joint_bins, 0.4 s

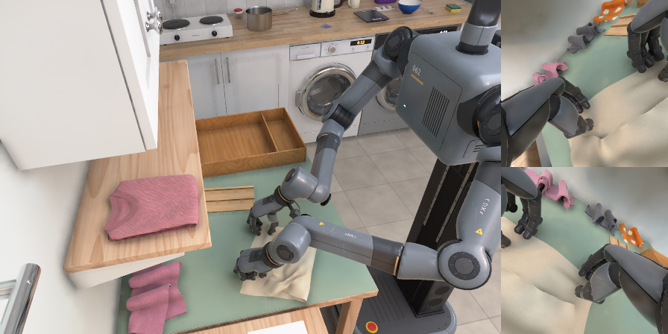R joints 32 15 -61 84 0 -80 90, 562 13 837, 0 7 -100, 94 -34 -2, 20, tips 17 29 124, 25 65 125, 6 66 124, -14 64 121. L joints 26 37 -42 89 36 -49 22, 616 158 836, -5 -6 -100, -93 36 2, 20, tips 17 -29 123, 25 -65 124, 6 -66 124, -13 -40 66. Torso joints 736. Base. Camera 680 720 1699, -9 -76 -64, -99 16 -5

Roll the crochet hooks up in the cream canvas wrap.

127 128 127 129 127 127 129 7 128 139 125 127 122 126 128 125 127 128 123 128 126 130 129 131 127 128 129 27 128 125 129 128 132 128 128 132 129 128 128 128 128 128 128 128
